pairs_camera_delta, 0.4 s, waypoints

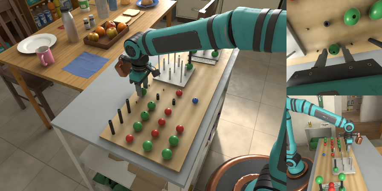R -3 -25 966, 8 72 69, -47 64 -61, 46. Camera 689, -7 -72 -69

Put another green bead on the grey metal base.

position x=+0 y=+6 z=+5 rotation rx=+0.0 ry=-0.1 rz=+0.1
